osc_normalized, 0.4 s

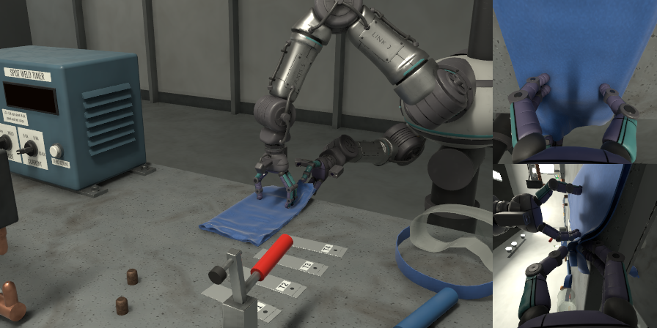R 245 243 882, 3 99 -14, 10 -14 -99, 14, tips 0 -13 96, 8 13 97, -8 12 97. L 273 316 872, 0 0 -100, 100 -2 0, 56, tips 0 34 96, 8 -33 97, -8 -33 97. Camera -191 1132 1272, 51 -79 -33, -84 -54 -2

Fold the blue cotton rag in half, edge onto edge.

[0.029, -0.002, -0.023, 0.000, 0.000, 0.000, 1.00, 0.000, 0.093, -0.039, 0.000, -0.080, -0.026, 0.000, -0.070, -0.026, 0.000, 0.000, -0.006, 0.000, 0.000, 0.000, -0.37, 0.000, 0.000, 0.000, 0.000, -0.010, -0.002, 0.000, 0.000, 0.000]
